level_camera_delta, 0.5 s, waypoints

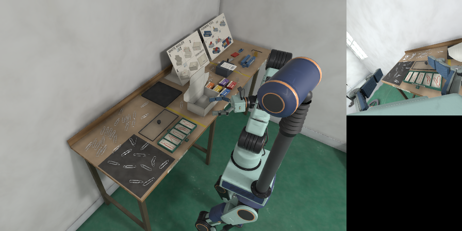R 192 918 1009, -99 11 -1, 2 19 98, 138. Base. Camera 1186, -1 70 72, 100 2 0

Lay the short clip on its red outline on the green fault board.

R500500500500500500500 B525584499
